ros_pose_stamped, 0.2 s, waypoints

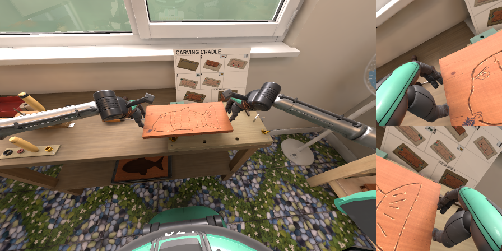R 508 -240 92, 2 13 -99, 98 -17 0, 37, tips 10 23 123, 21 77 126, 6 73 125, -10 40 63, -22 39 57. L 514 147 91, 3 -12 -99, -99 -16 -1, 40, tips 15 -19 124, 25 -74 125, 6 -75 126, -10 -40 66, -21 -40 59. Base. Head -6 44. Camera 142 -9 510, 61 -8 -79, -10 -99 1
right_pose: {position: {x: 0.5085, y: -0.2399, z: 0.0925}, orientation: {x: -0.765, y: -0.641, z: -0.048, w: 0.042}}
right_gripper: {position: 0.0373}
right_thumb: {thumb_x: 0.0097, thumb_y: 0.0228, thumb_z: 0.1234}
right_index: {index_x: 0.0205, index_y: 0.0769, index_z: 0.1255}
right_middle: {middle_x: 0.0063, middle_y: 0.0732, middle_z: 0.1250}
right_ring: {ring_x: -0.0100, ring_y: 0.0401, ring_z: 0.0633}
right_little: {little_x: -0.0215, little_y: 0.0394, little_z: 0.0574}
left_pose: {position: {x: 0.5140, y: 0.1471, z: 0.0910}, orientation: {x: 0.761, y: -0.646, z: 0.050, w: 0.039}}
left_gripper: {position: 0.0405}
left_thumb: {thumb_x: 0.0148, thumb_y: -0.0188, thumb_z: 0.1244}
left_index: {index_x: 0.0245, index_y: -0.0739, index_z: 0.1254}
left_middle: {middle_x: 0.0060, middle_y: -0.0746, middle_z: 0.1258}
left_ring: {ring_x: -0.0100, ring_y: -0.0401, ring_z: 0.0658}
left_little: {little_x: -0.0211, little_y: -0.0395, little_z: 0.0592}
base: {forward: 0.0000, left: 0.0000, turn_left: 0.000}
head: {pan: -0.106, tilt: 0.767}

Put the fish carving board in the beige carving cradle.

right_pose: {position: {x: 0.5134, y: -0.2814, z: 0.0961}, orientation: {x: -0.759, y: -0.648, z: -0.054, w: 0.046}}
right_gripper: {position: 0.0383}
right_thumb: {thumb_x: 0.0152, thumb_y: 0.0209, thumb_z: 0.1240}
right_index: {index_x: 0.0232, index_y: 0.0737, index_z: 0.1247}
right_middle: {middle_x: 0.0063, middle_y: 0.0742, middle_z: 0.1250}
right_ring: {ring_x: -0.0101, ring_y: 0.0402, ring_z: 0.0635}
right_little: {little_x: -0.0212, little_y: 0.0393, little_z: 0.0575}
left_pose: {position: {x: 0.5190, y: 0.0869, z: 0.0947}, orientation: {x: 0.757, y: -0.649, z: 0.057, w: 0.043}}
left_gripper: {position: 0.0418}
left_thumb: {thumb_x: 0.0273, thumb_y: -0.0172, thumb_z: 0.1244}
left_index: {index_x: 0.0256, index_y: -0.0738, index_z: 0.1261}
left_ring: {ring_x: -0.0101, ring_y: -0.0400, ring_z: 0.0658}
left_little: {little_x: -0.0208, little_y: -0.0396, little_z: 0.0592}
base: {forward: 0.0000, left: 0.0001, turn_left: 0.000}
